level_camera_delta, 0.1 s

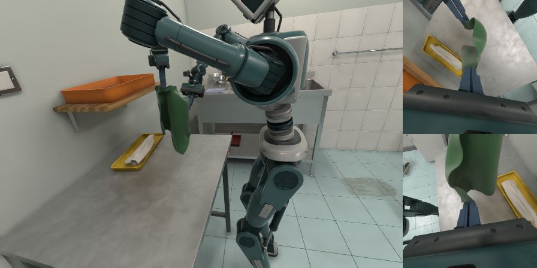R -94 260 875, -33 70 -63, -93 -13 33, 2. L -170 127 783, -10 99 10, 31 13 -94, 2. Base. Camera 1330, -4 42 91, 99 10 0

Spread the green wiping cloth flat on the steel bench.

R494491511510501500499 L494502496503487501499 B500500500
